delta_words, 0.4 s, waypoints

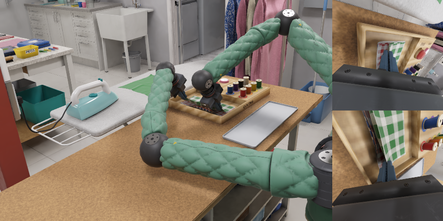R 207 657 1416, 40 81 42, 56 -59 59, 2. L 52 654 1561, 40 81 43, 55 -58 59, 2. Base. Camera 706, -2 42 91, 100 5 0

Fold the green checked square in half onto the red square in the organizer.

R left 9 down 12 near 9 tipaway 3 tipright 3 open 3 L left 8 down 13 near 9 tipaway 3 tipright 3 open 4 B500500500
